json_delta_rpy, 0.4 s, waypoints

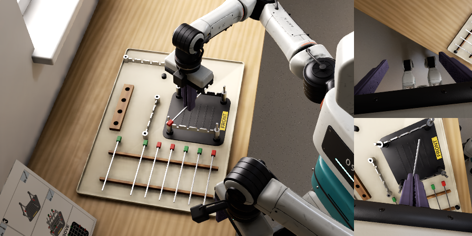R 315 -450 111, 1 0 -100, -39 92 0, 3. L 441 24 263, 0 0 -100, 0 -100 0, 128. Camera 704 362 1260, -24 -55 -80, -90 44 -4

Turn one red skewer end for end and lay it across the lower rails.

{"right": {"position": {"x": -41.2, "y": -6.6, "z": -8.0}, "rotation": {"roll": 0.2, "pitch": 0.2, "yaw": 27.0}, "grip": 0.00}, "left": {"position": {"x": -0.9, "y": 0.3, "z": 0.1}, "rotation": {"roll": 0.0, "pitch": -0.1, "yaw": 0.0}}}
